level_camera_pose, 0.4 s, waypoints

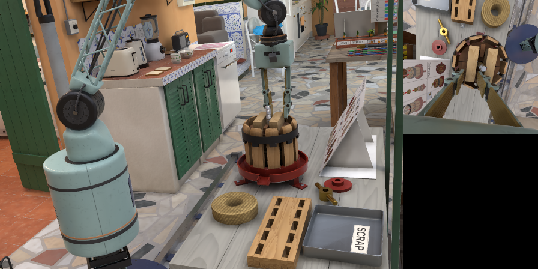R 218 443 1429, 0 100 0, -93 0 37, 42. Base. Camera 690, -4 33 94, 99 13 0
R554611607500600500407500537042 B500500500

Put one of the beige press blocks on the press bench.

R555611607500600500407500536017
